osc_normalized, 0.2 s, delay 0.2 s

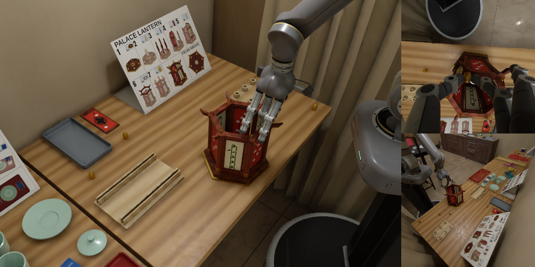R 396 -70 226, 2 3 -100, 49 87 3, 14, tips 0 -22 175, 30 99 175, 0 15 177, -30 103 173. Base. Camera 488 805 969, 10 -71 -69, -99 -15 2

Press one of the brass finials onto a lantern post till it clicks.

[0.003, -0.001, -0.031, 0.000, 0.000, 0.000, 1.00, 0.000, 0.000, 0.000, 0.000, 0.000, 0.000, 0.000, 0.000, 0.000, 0.000, 0.000, 0.000, 0.000, 0.000, 0.000]
